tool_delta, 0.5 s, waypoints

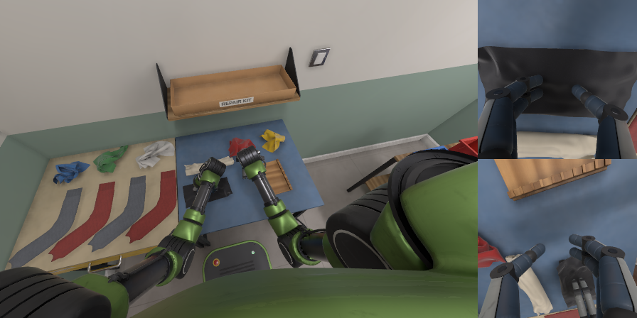R 34 792 414, 1 100 -6, 9 -6 -99, 36, tips 0 -27 146, 12 26 147, -12 26 147. L -169 868 337, 1 100 0, -98 1 -22, 44, tips 0 31 145, 12 -30 146, -12 -30 146. Base. Camera 1669, 0 85 52, 100 0 0

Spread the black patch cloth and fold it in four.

R500500500500500500501t500500500i500500500m500500500 L498501505500500500501t500500500i500500500m500500500 B500500500
